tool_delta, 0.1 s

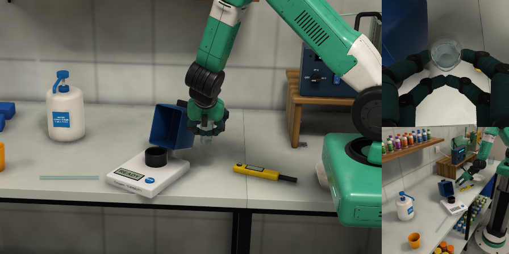R 54 712 1558, 5 79 62, 100 1 -9, 34, tips 18 -24 147, 18 26 147, -18 6 141, -18 -6 141. Camera 853, 1 42 91, 100 -2 0

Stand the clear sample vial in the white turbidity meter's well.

R473459475497500504485t500520493i500471490m500493496r500507497
